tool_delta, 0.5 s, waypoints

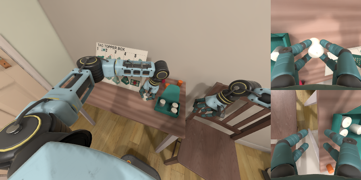R 371 472 261, -24 97 10, -89 -26 39, 36, tips 19 -26 131, 19 26 131, -19 26 131, -19 -26 131. L 69 463 366, -22 97 9, -89 -24 40, 17, tips 19 16 130, 19 -17 130, -19 -16 130, -19 16 130. Base. Head 27 48. Camera 564, 0 75 67, 100 0 0

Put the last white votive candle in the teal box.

R500499500500499500499t500500500i500500500m500500500r500500501 L497388474501499500486t500496499i500509497m500510497r500491497 B500500500
